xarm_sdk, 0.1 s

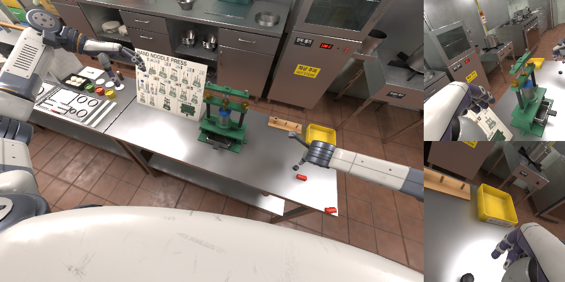R 481 -337 874, 0 0 -100, 75 -66 0, 25, tips 15 19 124, 15 75 126, 6 43 74, -10 40 66, -21 39 60. L 566 375 1143, -14 -42 -90, -59 76 -26, 90, tips 15 6 124, 20 -99 125, 4 -99 125, -12 -99 121, -28 -99 105. Base. Head 9 58. Camera 118 10 1505, 52 8 -85, 16 -99 0
right.set_servo_cartesian([481.0, -337.2, 874.1, 179.9, 0.2, 48.9])
right.set_gripper_position(217)
right.move_thumb(15.1, 19.3, 124.3)
right.move_index(15.1, 74.6, 125.7)
right.move_middle(6.1, 43.2, 74.3)
right.move_ring(-9.8, 40.1, 65.8)
right.move_little(-21.1, 38.8, 59.7)
left.set_servo_cartesian([566.5, 375.1, 1143.4, -163.7, -21.1, -148.0])
left.set_gripper_position(798)
left.move_thumb(14.9, 5.8, 124.4)
left.move_index(20.4, -99.2, 125.2)
left.move_middle(4.2, -99.4, 125.2)
left.move_ring(-12.1, -99.4, 121.4)
left.move_little(-28.2, -99.1, 105.1)
base.move(0.0, 0.0, 0.0)
head.move(9.0, 58.0)

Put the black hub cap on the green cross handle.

right.set_servo_cartesian([479.6, -340.4, 853.2, 179.8, 0.0, 48.8])
right.set_gripper_position(219)
right.move_thumb(15.1, 19.1, 124.3)
right.move_index(15.0, 74.5, 125.7)
right.move_middle(6.1, 43.2, 74.5)
right.move_ring(-9.9, 40.2, 65.7)
right.move_little(-20.8, 38.7, 59.8)
left.set_servo_cartesian([566.5, 375.3, 1143.3, -163.7, -21.1, -148.0])
left.set_gripper_position(799)
left.move_thumb(15.0, 6.1, 124.4)
left.move_index(20.5, -100.0, 125.2)
left.move_middle(4.3, -98.8, 125.1)
left.move_little(-27.9, -98.6, 105.1)
head.move(8.9, 58.0)
